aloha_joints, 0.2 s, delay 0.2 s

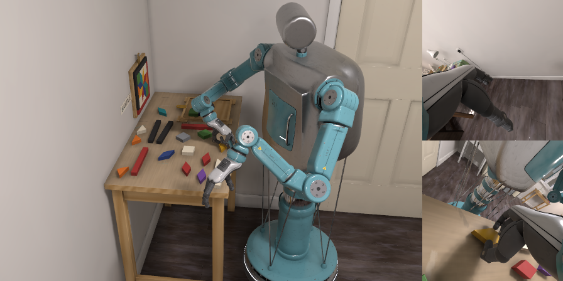R joints 16 51 -31 117 85 -89 -83, 278 -225 11, 0 0 -100, -56 83 0, 18, tips 17 23 107, 17 69 107, 6 44 72. L joints 37 26 -23 119 13 -107 44, 507 242 148, 0 0 -100, -95 -31 0, 96, tips 15 12 123, 21 -106 124, 4 -106 125. Torso joints 305. Base. Camera 966 1262 1052, -33 -78 -53, -92 39 0
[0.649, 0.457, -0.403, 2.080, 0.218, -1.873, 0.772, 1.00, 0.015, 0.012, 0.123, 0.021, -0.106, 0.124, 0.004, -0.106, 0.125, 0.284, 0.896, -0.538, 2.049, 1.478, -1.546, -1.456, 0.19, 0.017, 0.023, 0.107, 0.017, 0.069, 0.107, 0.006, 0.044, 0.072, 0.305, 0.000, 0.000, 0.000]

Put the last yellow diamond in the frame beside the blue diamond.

[0.649, 0.457, -0.404, 2.080, 0.218, -1.874, 0.772, 1.00, 0.015, 0.012, 0.123, 0.021, -0.106, 0.124, 0.004, -0.106, 0.125, 0.305, 0.961, -0.489, 2.113, 1.569, -1.594, -1.422, 0.03, 0.017, 0.034, 0.104, 0.018, 0.059, 0.104, 0.006, 0.044, 0.067, 0.305, 0.000, 0.000, 0.000]
